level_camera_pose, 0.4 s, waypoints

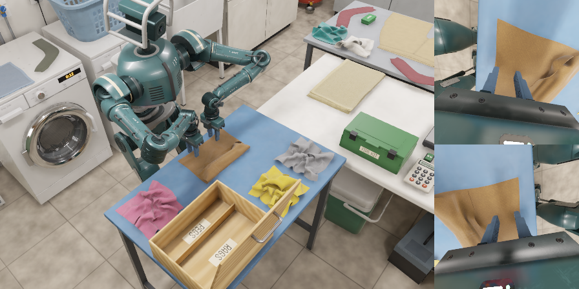R -153 1250 1175, 3 100 -2, -73 4 68, 33. L -60 1251 1274, 3 100 -4, 74 -5 -67, 33. Base. Camera 2084, -3 72 70, 100 4 0
R462813544503600498427504568033 L485813569503600496574495433033 B500500500

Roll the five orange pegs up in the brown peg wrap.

R459815547500600501426499568033 L483815573499600499575500433033
